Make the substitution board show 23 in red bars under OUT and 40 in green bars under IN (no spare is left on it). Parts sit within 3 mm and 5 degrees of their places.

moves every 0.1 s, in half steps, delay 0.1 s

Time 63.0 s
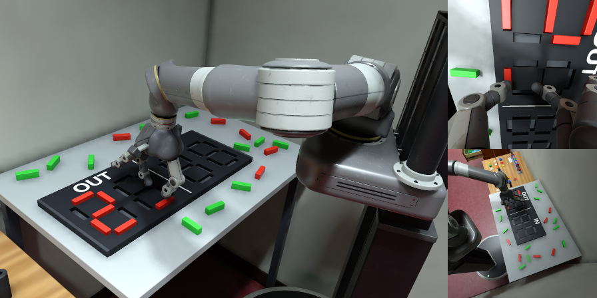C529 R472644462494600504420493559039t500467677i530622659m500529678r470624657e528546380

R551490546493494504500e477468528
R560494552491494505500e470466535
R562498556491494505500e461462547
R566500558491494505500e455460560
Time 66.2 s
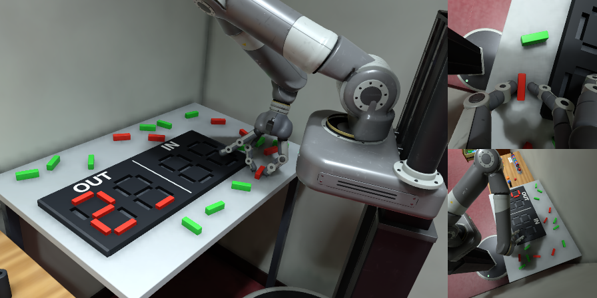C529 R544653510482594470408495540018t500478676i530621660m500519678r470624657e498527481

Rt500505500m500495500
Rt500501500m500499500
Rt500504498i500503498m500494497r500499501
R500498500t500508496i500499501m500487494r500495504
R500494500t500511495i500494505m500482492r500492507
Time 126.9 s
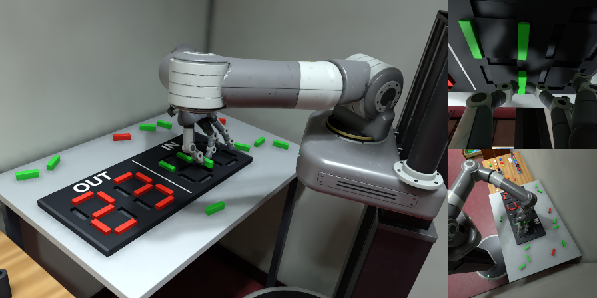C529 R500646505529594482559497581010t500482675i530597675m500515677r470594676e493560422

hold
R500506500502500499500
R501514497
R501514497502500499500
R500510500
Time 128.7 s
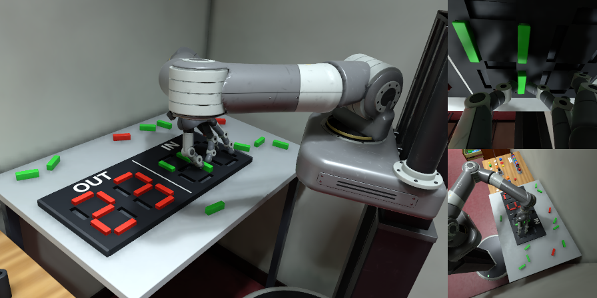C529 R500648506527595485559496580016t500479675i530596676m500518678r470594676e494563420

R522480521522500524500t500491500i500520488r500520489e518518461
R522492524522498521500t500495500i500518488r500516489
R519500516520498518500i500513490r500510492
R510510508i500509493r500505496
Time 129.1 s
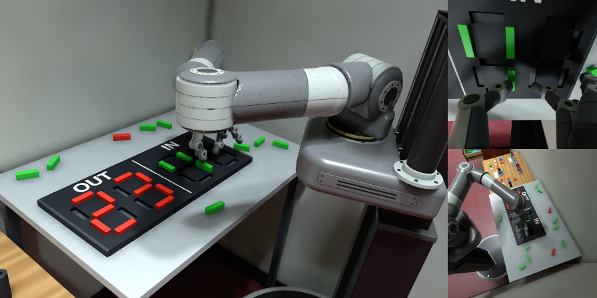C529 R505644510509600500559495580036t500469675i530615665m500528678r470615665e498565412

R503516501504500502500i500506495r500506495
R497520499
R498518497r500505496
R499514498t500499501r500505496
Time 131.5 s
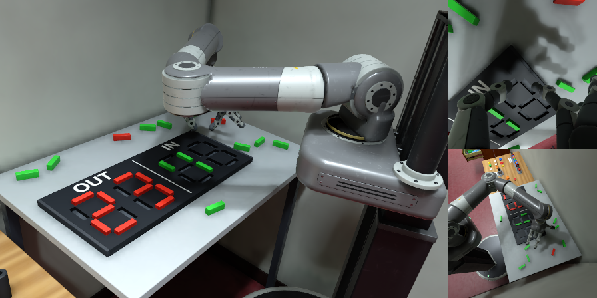C529 R497641550506600501599494515037t500468676i530624657m500529678r470623659e487574449

R487500567501536502500
R486500565501536502500
R486500565501536502500
R486500565501536502500
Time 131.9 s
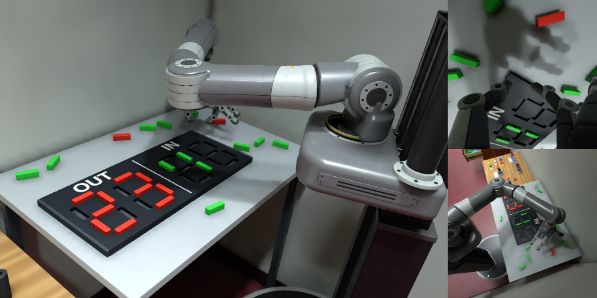C529 R493641565506600499599494487037t500468676i530624657m500529678r470623659e488577465

R487500567501536502500e515518566
R487500567503536501500
R487502564501536502500
R486500565501536502500
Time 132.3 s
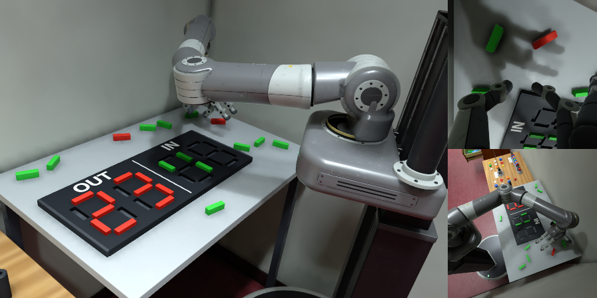C529 R490641580506600497591493460037t500468676i530624657m500529678r470623659e491580481

R487502567501536502500
R487504564503536501500
R487510559504534502500e531518563
R487518555502530503500
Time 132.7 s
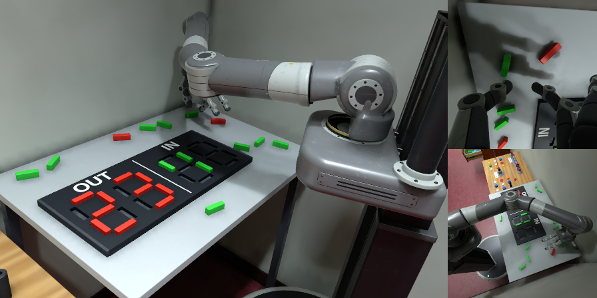C529 R487642594505600496576493436037t500468676i530624657m500529678r470623659e497581497

R491520543501522502500
R493518530501516502500
R493510519504510502500
R496504512
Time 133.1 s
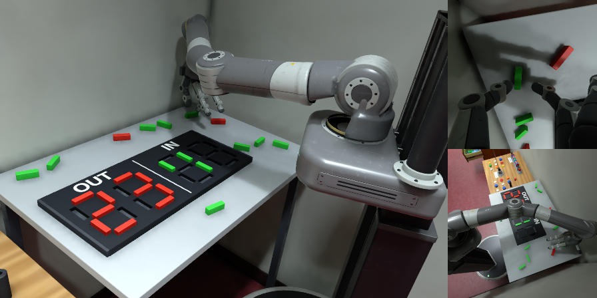C529 R486646602504600495565493424037t500468676i530624657m500529678r470623659e503583509

R497502507501502502500
R498500501
hold
hold
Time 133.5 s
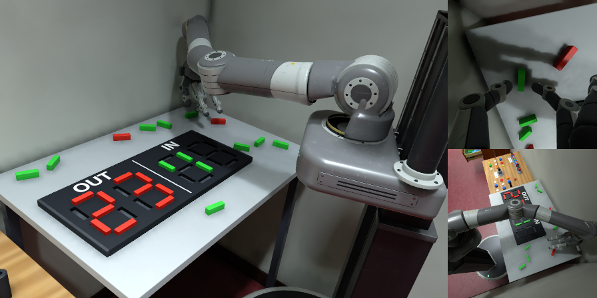C529 R485647604503600496564494423037t500468676i530624657m500529678r470623659e504583510

R502512499t500504500m500496500r500502498
R502524499t500505500m500495500
R500526500t500505500
R500522500t500505500m500495500
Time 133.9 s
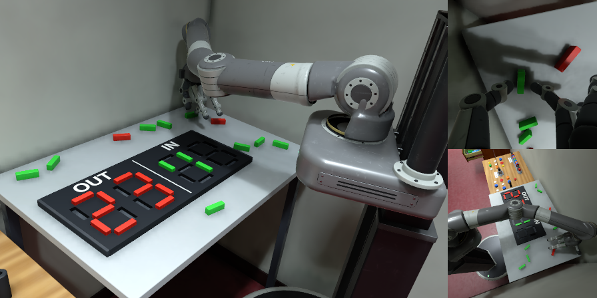C529 R485650603503600496564495423031t500471676i530624657m500525678r470622659e504585510

R502516499t500505500m500495500
R500510500t500505500
Rt500505500m500495500
Rt500505500m500495500
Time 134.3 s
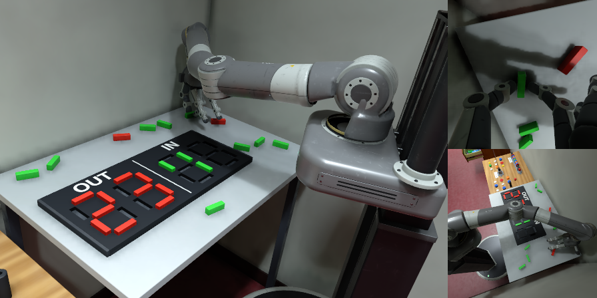C529 R485653603503600496564495423020t500477676i530624657m500520678r470622660e505586510

Rt500505500
Rt500505500m500495500
Rt500501500m500499500
Rt500504498i500498502m500492497r500501499
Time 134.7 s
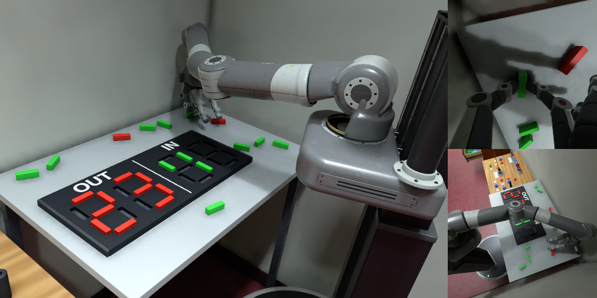C529 R485653603503600496564495423013t500481676i530624657m500517679r470622660e505586510

Rt500508496i500493506m500486494r500497502
R500496500t500511495m500482492r500493505
R502488499i500492506r500492506
R501474497t500511496i500492506r500495504e497496495
R500462496i500492506r500498501
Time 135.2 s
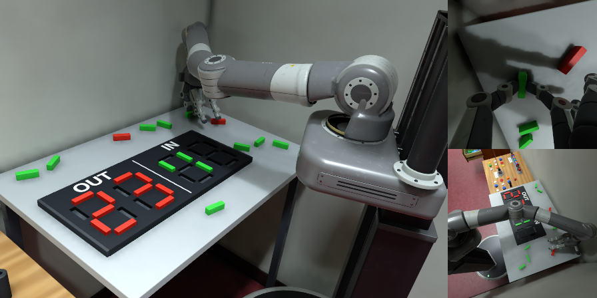C529 R485652603503600496564495423010t500482675i530618663m500516678r470611668e505586510

R500458481502498499500i500492505m500483493
R501460460i500492505r500499500
R500470432500496500500i500492505r500495503
R502478412500494500500i500492505r500493504e457502411
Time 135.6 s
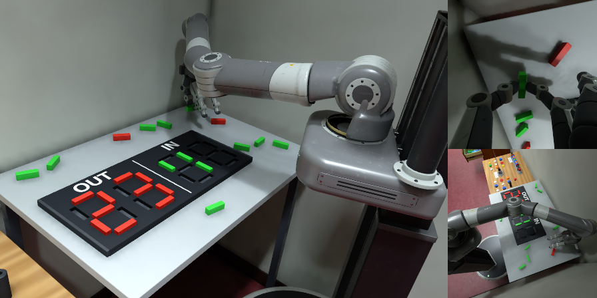C529 R485643599503600497564496424010t500482675i530608669m500516678r470609669e501583504

R502490400499492498500i500492505r500493504e462510399
R502498396499492498500e467508396
R504502395499492498500t500510496i500497501r500496502e474506396
R505500394499492498500e481504397
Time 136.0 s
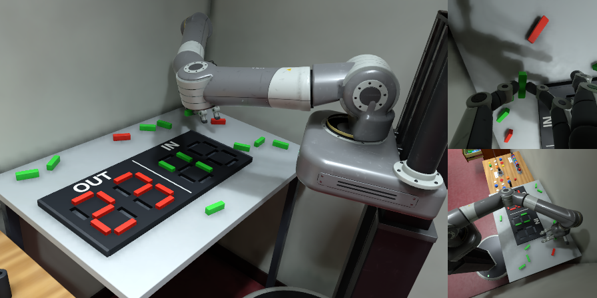C529 R486640578502600498568497427010t500482675i530599675m500516678r470602673e492585482

R504500392497492499500r500497501e488504400
R503502393497494499500i500498501r500497501
R504502395499494498500
R504502395499492498500i500497501r500497501
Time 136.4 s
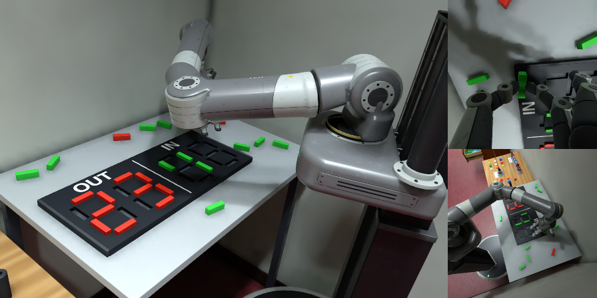C529 R486640555501600499572498431010t500482675i530598675m500516678r470598675e489587458

R503502393497492499500
R503502393497492499500e519504401
R504500395499492498500
R503502397499492498500
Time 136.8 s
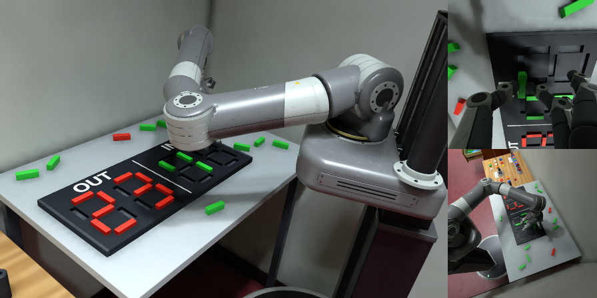C529 R487641531501600499576499435010t500482675i530595676m500516678r470595676e492588435

R503510402497494499500
R504516411497494499500
R502520431e534506437
R500520451499496498500e525492452
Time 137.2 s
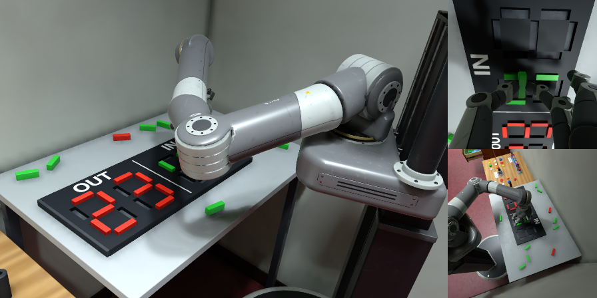C529 R488642510501600499579499439010t500482675i530595676m500516678r470595676e501590414

R501516471
R501508486
R500504496
R499502498
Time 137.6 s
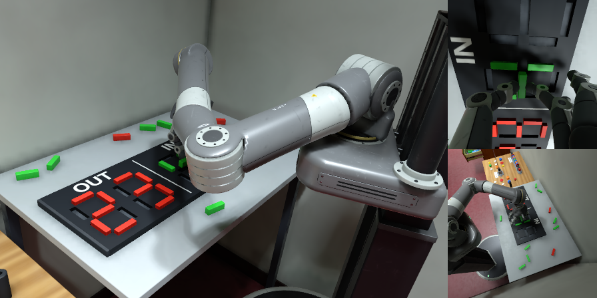C529 R488646503502600499581498441010t500482675i530595676m500516678r470595676e505590407

hold
hold
R500506500497498499500
R498512501496498498500
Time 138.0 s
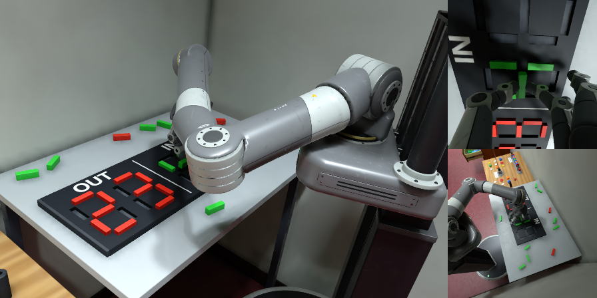C529 R488646502502600499581498441010t500482675i530595676m500516678r470595676e505590407

R498512501498500497500
R500508500
R500508500
R500508500e499492498
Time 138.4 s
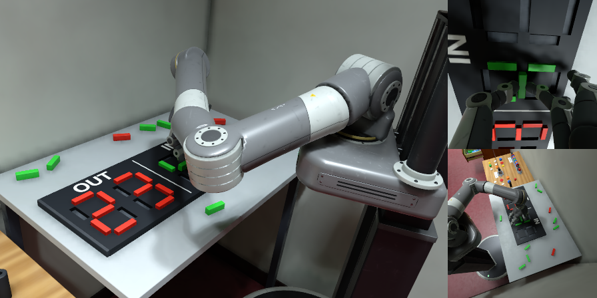C529 R488648502503600497581496441010t500482675i530595676m500516678r470595676e504591408

R500508500e497482495
R502506499e498484497
Re499492498
hold
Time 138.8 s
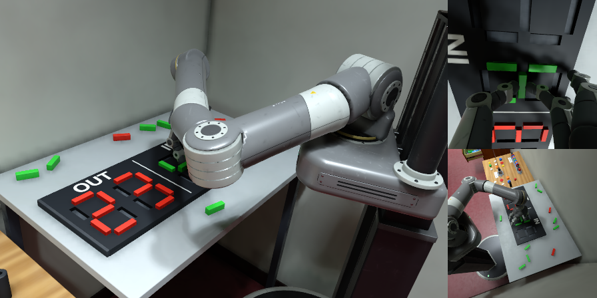C529 R488650502503600497581496441010t500482675i530595676m500515677r470595676e504588407

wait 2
Rt500505499m500491497
R500500500t500499500m500499500
R500498500t500498500m500501500
R502494499t500497500m500503500
R505484497t500497500m500504500
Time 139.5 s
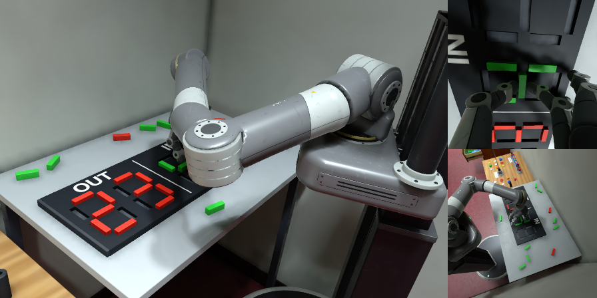C529 R488649502503600497581496441013t500480676i530595676m500517678r470595676e504587407

R510474494501500502500t500492500i500509496m500509500r500508496
R518474487500500500500t500490500i500517491m500510500r500517491
R526480482498500497500t500492500i500517491r500517491
R526492482498500497500i500516489m500505500r500516490
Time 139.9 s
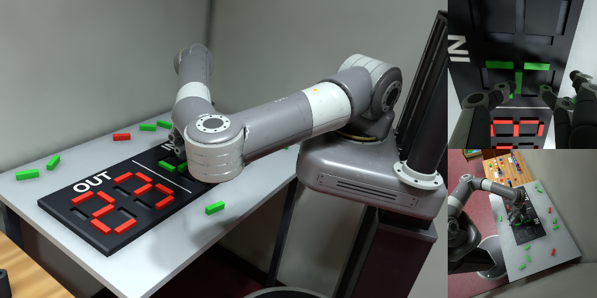C529 R490645501503600498581496441027t500474676i530602673m500524678r470601673e504583405

R521502485498500497500i500514489r500515489
R509510492498500497500t500499500i500512491r500512491
R500516500
R498520504i500504497r500503497
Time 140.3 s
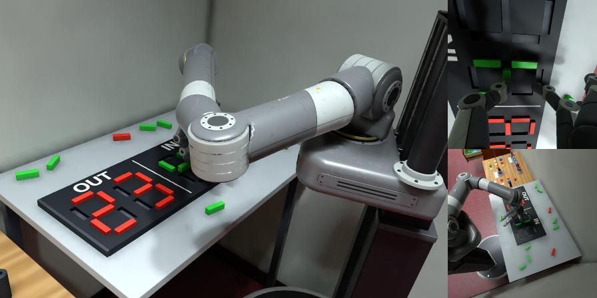C529 R494645497505600496581494441036t500469676i530620660m500529678r470621660e505582403

R498520504i500501499r500502498
R498514501r500503497
Rt500497501r500504496
hold
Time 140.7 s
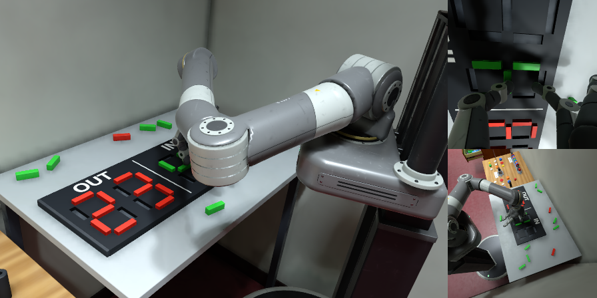C529 R494647498505600496581494441034t500471675i530624658m500529678r470622660e506584403

Rt500496502
R500506500r500504496
R500494500t500495502
R499482503499502498500
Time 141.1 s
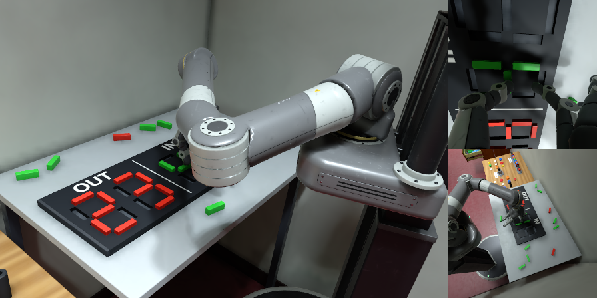C529 R494647498505600497581494441035t500470675i530624657m500529678r470622660e506584403

R488472519497506499500t500498500
R476472538495512503500t500501499
R462482561493522507500e454482575
R451494577491528508500e451494593
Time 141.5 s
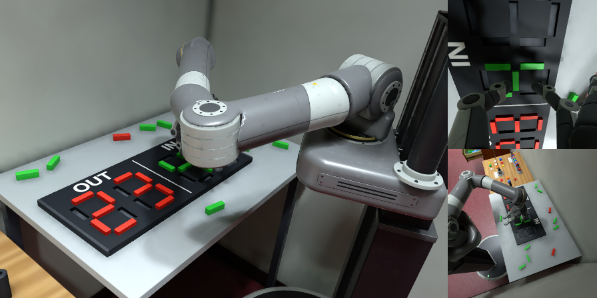C529 R490642503503600493576493436038t500468676i530624657m500529678r470622659e501578408

R445500587492530510500t500501500e455496603
R441500592493532511500e462502607
R441498592494532513500e471510607
R442500594494532513500
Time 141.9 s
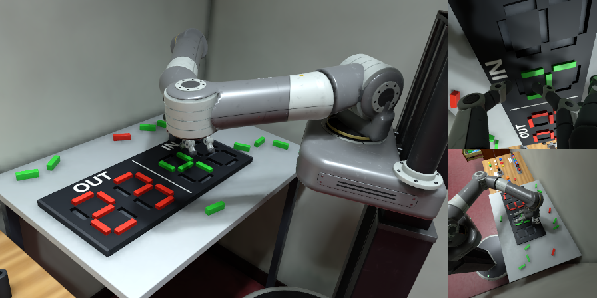C529 R477641523494599487560493420037t500469676i530624657m500529678r470622659e491577430

R441500592495534515500
R441500592495534515500
R441502592498532515500
R442504589498532515500e508540582
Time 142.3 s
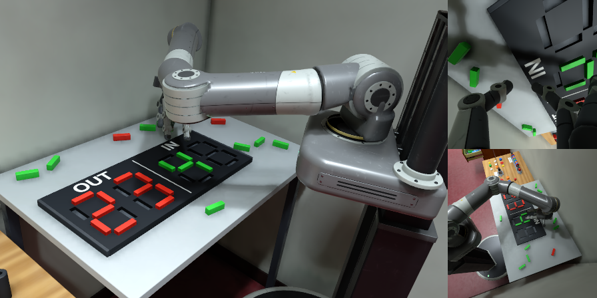C529 R464641543482597485539493408036t500469676i530624657m500529678r470622659e488580453

R445508583499532514500
R449514578499528514500
R459520560501522513500
R473522540502516511500
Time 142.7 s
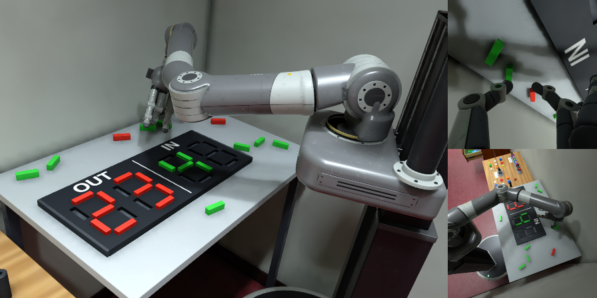C529 R453643561471595488518493402036t500469676i530624657m500529678r470622659e490587471

R483516522502510508500
R490508511
R496504505
R498502501501502502500
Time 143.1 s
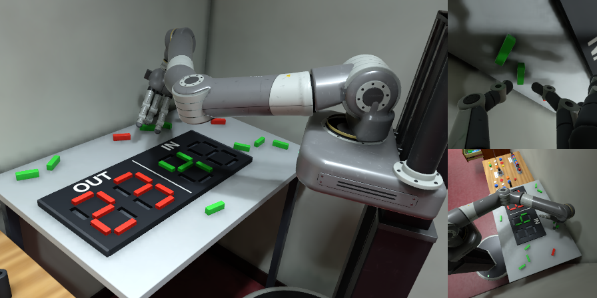C529 R449646566467594490512494401036t500469676i530624657m500529678r470622659e492590476

hold
hold
R502510499502500499500t500504500m500496500r500503497e503514498
R502522499502502499500t500505500m500495500e506522494
